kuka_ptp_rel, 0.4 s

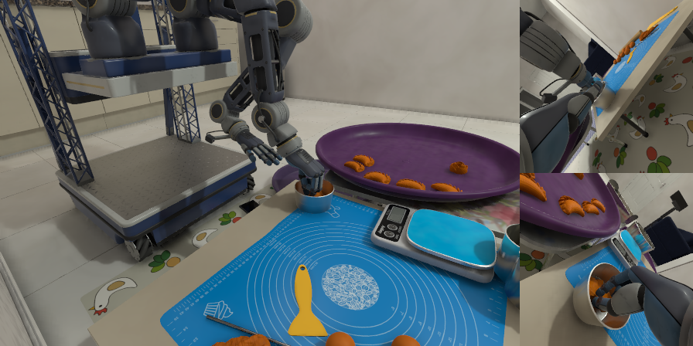R joints -21 80 -5 93 11 -29 6, 721 14 32, -1 0 -100, 100 8 -1, 0, tips 15 32 105, 18 45 105, 5 37 63, -9 34 56. L joints 9 97 17 126 -8 -96 -26, 538 24 43, 35 -7 -93, -92 16 -36, 22, tips 47 -87 63, 22 -118 85, 3 -126 90, -15 -122 82. Torso joints 217. Camera 1010 -512 391, -58 68 -45, 77 63 -5

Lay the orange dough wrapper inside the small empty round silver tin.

R: PTP_REL {A1 0.02, A2 0.53, A3 -0.03, A4 -0.78, A5 0.06, A6 0.25, A7 -0.04}
R: SET_thumb({thumb_x -2.7, thumb_y -7.7, thumb_z 0.1})
R: SET_index({index_x -2.7, index_y 4.3, index_z 1.1})
